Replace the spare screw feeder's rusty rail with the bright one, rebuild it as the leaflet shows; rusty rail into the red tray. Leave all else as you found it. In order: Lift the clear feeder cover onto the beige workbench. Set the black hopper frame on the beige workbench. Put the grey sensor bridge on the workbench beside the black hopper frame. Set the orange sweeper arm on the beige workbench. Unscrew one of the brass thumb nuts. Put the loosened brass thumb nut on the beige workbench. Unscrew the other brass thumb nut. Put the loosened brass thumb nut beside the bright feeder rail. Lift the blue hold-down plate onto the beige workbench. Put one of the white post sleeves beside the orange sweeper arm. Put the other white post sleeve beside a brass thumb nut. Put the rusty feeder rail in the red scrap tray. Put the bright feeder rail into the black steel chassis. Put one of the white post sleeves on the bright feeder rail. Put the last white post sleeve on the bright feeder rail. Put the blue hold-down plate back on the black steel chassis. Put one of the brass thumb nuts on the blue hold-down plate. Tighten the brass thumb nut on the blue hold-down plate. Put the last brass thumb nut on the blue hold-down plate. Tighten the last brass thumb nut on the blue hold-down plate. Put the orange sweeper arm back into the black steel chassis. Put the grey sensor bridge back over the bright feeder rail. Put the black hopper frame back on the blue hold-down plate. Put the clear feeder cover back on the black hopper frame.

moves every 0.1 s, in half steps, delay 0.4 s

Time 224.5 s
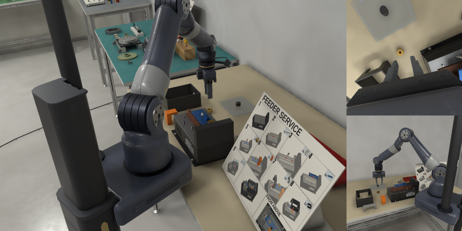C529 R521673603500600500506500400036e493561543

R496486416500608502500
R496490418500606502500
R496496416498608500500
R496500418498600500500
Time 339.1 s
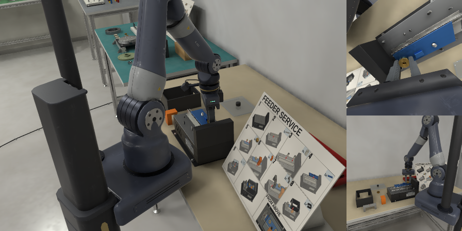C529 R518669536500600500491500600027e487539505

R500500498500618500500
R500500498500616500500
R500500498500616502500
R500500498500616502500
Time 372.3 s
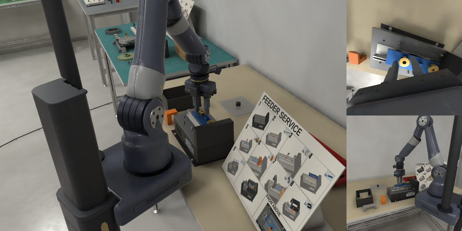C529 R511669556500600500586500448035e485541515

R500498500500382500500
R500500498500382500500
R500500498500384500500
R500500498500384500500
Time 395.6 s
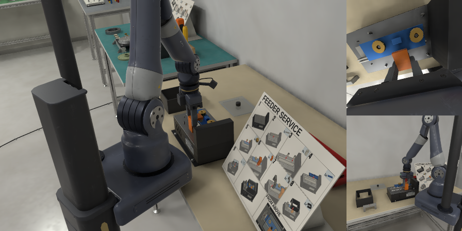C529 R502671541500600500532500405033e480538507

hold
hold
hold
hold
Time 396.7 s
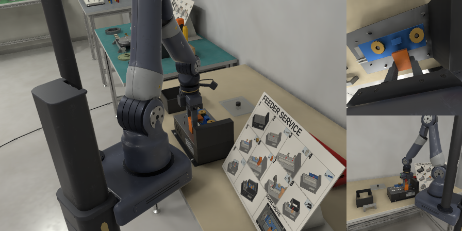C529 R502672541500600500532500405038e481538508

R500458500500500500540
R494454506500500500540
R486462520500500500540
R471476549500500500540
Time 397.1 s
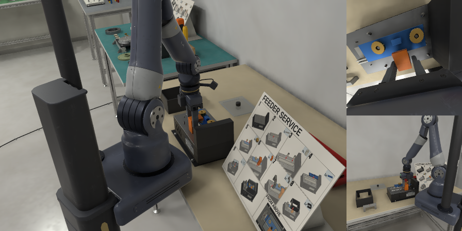C529 R502671541500600500532500405042e480538508

R456486575500500500540
R444492593500500500536
R440496601
R438498603
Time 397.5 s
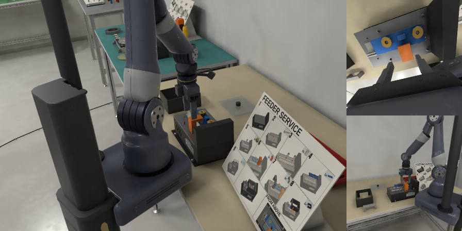C529 R500662545500600500532500405066e475536501

R438498603
R436500607
R436500607
R438500603
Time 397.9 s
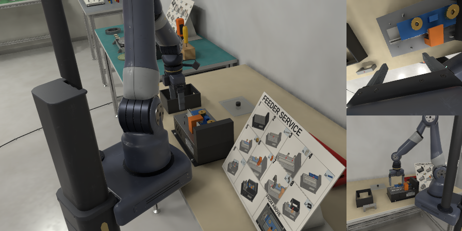C529 R487660566501600500532499405102e473538510

R440504601
R444522595
R450542585
R463568561
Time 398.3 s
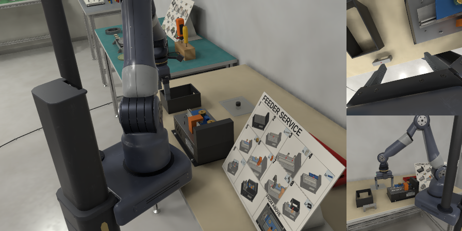C529 R473660589501600499532499405107e469544526

R477590539
R490580518
R498556504
R502528498
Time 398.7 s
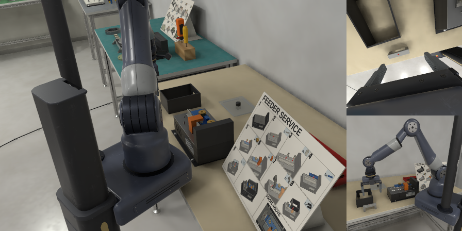C529 R461667609501600499532499405107e464554542

hold
hold
hold
hold
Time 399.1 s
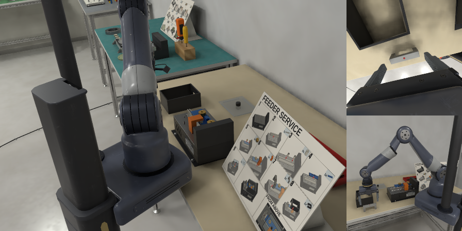C529 R459682613501600500532499405107e462564552

R500518498
R502538498
R502542498
R502534498
R500522498
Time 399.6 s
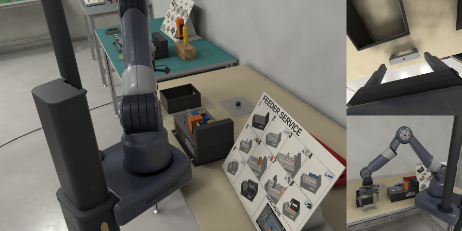C529 R459683613501600500532500405107e462565553

R500510498500500500460
R500502498500500500460
R500498498500500500460
R500498500500500500460
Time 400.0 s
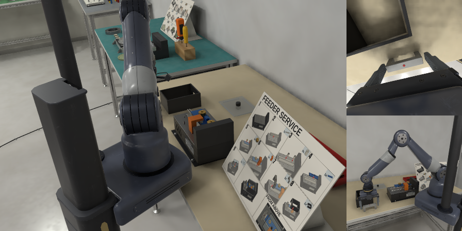C529 R459691613501600500532500405107e462569557

R500498500500500500490
R500498498500500500490
R500498498502500500490
hold
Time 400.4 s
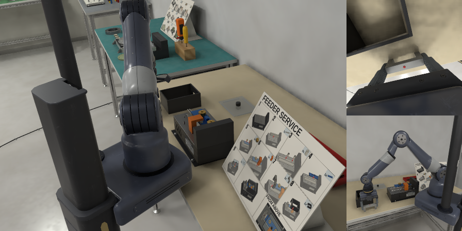C529 R459692613501600500532499405092e462571557

hold
hold
hold
R502474496500510500500
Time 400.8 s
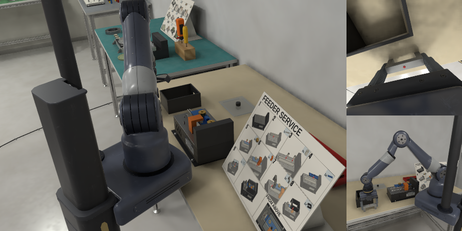C529 R459692613501600500532500405091e462571557

R504448494500522500500
R512422488500538502500
R523406475500556502500
R543408457500566500500
R561424441498570500500
R576446428498572500500
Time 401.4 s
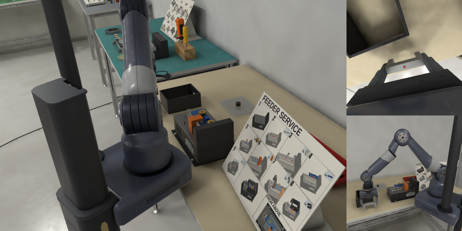C529 R459687613501600500524500403091e462567555

R584468420500572500500
R586486416500570498500
R590494414498572498500
R588502416498570500500
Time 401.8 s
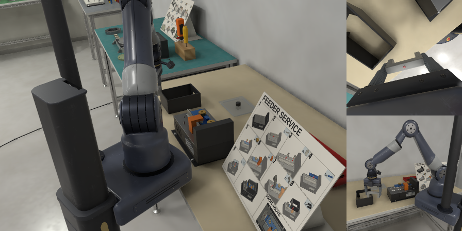C529 R468668605500600500477500403091e467554541

R584506420500568500500
R568510432500556498500
R551516451500542498500
R527524473500522500500
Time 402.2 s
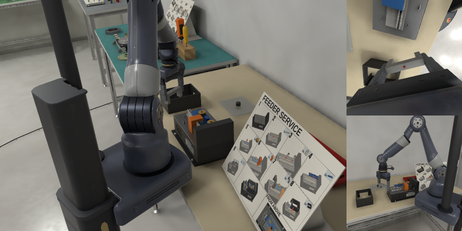C529 R487664587500600500430500429091e475546529

R510530490500508500500
R502520498
hold
hold
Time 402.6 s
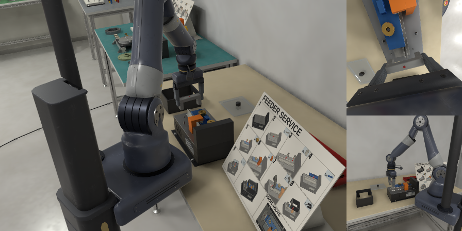C529 R502666573500600500406500465091e481544522

hold
R500502498
R500506496
R500508496
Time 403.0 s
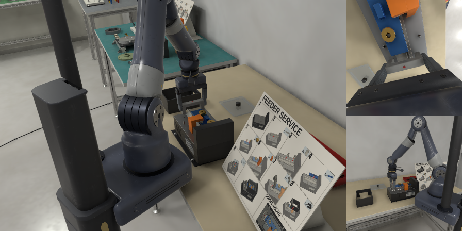C529 R503670572500600500405500468091e483545524

R500508498
R500510500
R500510500
R500510498
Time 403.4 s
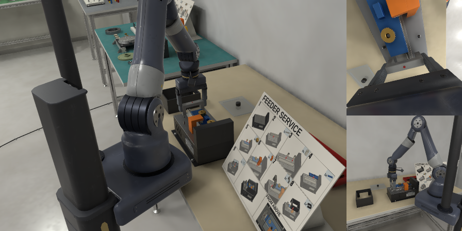C529 R503671572500600500405500468091e483545525

R500508496
R500508498
R502510498
R502514498
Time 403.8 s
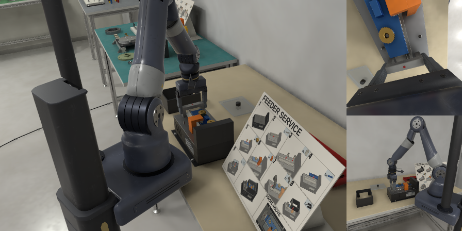C529 R503674572500600500405500468091e484547527

R502518498
R500516498
hold
R500512498
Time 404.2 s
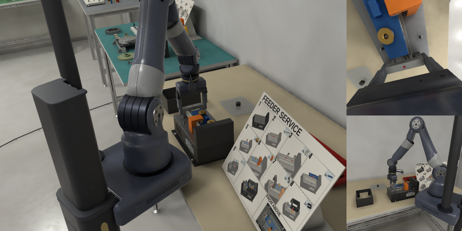C529 R503675572500600500405500468091e484547528

R500508498
R500502498
R500498498
R500496498
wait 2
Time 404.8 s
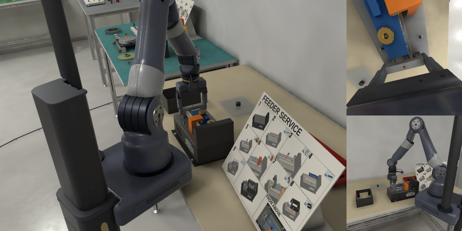C529 R503675572500600500405500468091e484547528

R500496498500500498510
R500498498500500498509
hold
R500496498
R502476498
R500456500
R498450508
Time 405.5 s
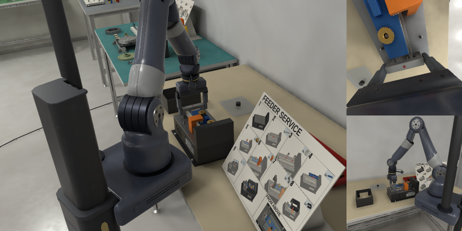C529 R503675572500600500405500468100e484547528

R496460520
R491472544
R488484566500496500460
R488494570500472500460
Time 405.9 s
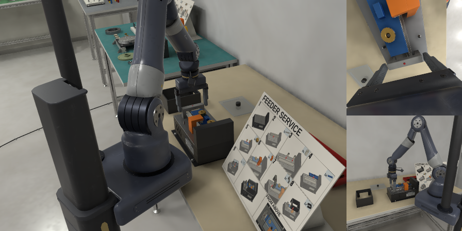C529 R503670572501600500405500468100e482545524

R488498568500444502460
R486500574500418502460
R486502586500400500460
R484510590502392500460
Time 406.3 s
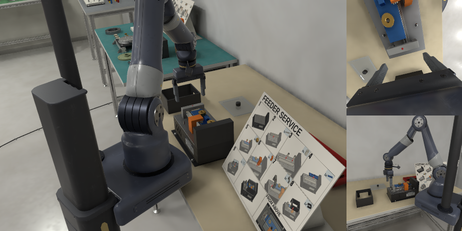C529 R501663582501600500406501467100e480545526

R484518586502394500460
R488532572500400500467
R489542554500412500500
R495542530502432502500
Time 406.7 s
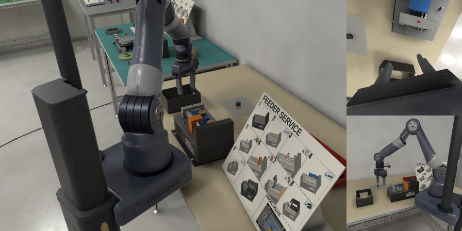C529 R498663599500600499440500420064e480552537

R498532510502454500500
R500516502502476500500
hold
R500498498
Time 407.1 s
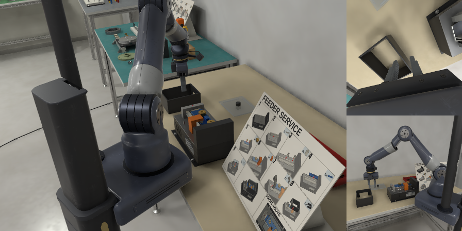C529 R495670616501600499512499401028e480563549

hold
hold
hold
R500498496
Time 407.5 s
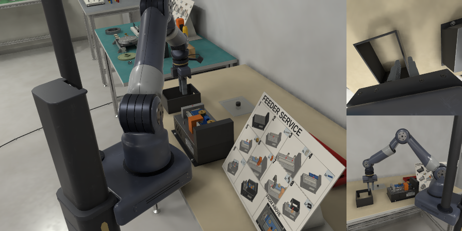C529 R495675618500600500533500406022e480566552

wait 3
R500512498
R500526498
R500536496
R500538496
R500532498
R500524498
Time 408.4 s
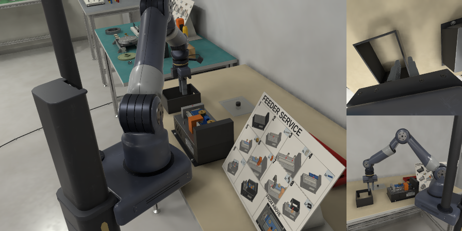C529 R495676618500600500532500405022e481566552

R500514498
R500506498500500500478
hold
hold
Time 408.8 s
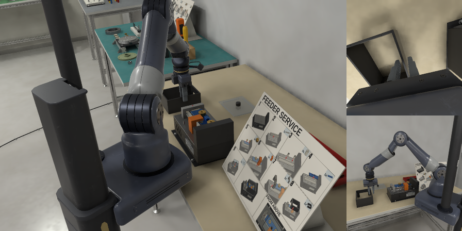C529 R495684618500600500532500405022e481570555

hold
hold
hold
hold
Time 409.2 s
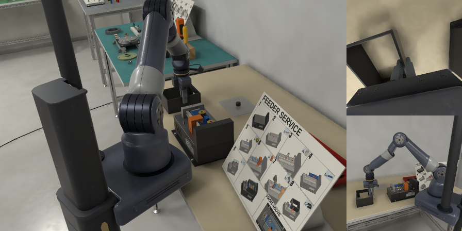C529 R495686618500600500532500405007e481571556

hold
R500474496
R500446496
R502412494502492500500
R506390486502480500500
R513382470500464500500
R519388454500450500500
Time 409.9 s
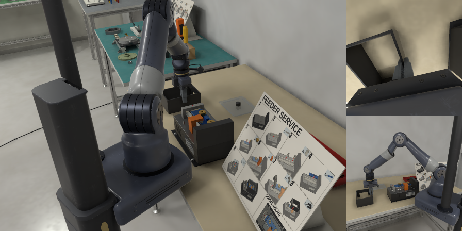C529 R495685617500600499532499405005e481571556

R528400433500438500500
R536418415500430500500
R544440403500424500500
R548460391500420500500
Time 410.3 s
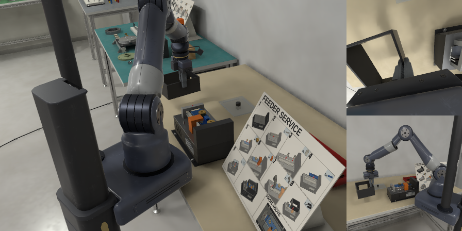C529 R496663614501600500547499412005e480559545

R549478387500420500500
R549490385500422500500
R549498385498430500500
R551500385498440500500
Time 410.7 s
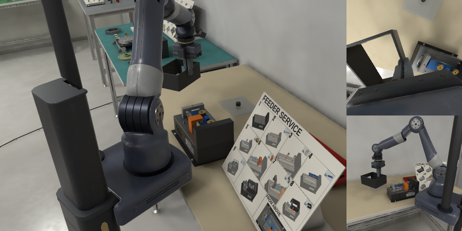C529 R504645597501600500585499447005e480546527

R549504387498452500500
R546508395500466500500
R534514419498480502500
R521522450
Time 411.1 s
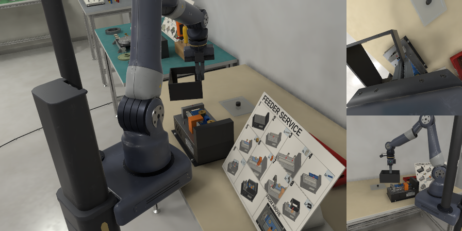C529 R514643573501600500600499503005e480539511

R511542476498498500500
R504558490
R500556498
R500540498
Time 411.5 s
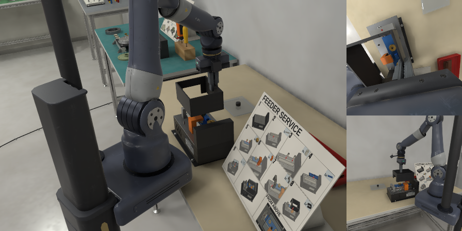C529 R524645551500600500595500531005e479536500

R500518498
hold
R500498498
hold
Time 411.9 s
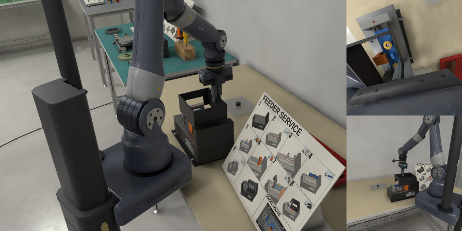C529 R525656549501600500595500532005e484538505

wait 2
R498500498
R498502500
R498506500500500502500
R500508500
R500508498
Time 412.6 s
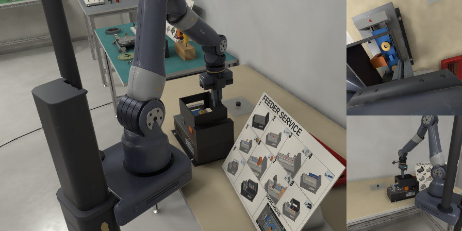C529 R525658548501600500595500532005e486539506

R498508498
R498508498
R500508500
R500508498
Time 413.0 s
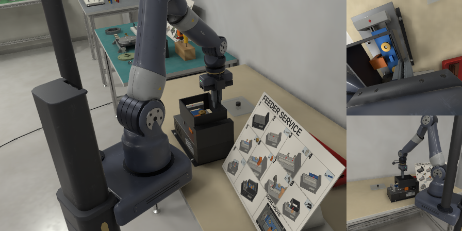C529 R525660549500600500595500532005e486539507

R500506498
R500508498
R500508498
R500508498
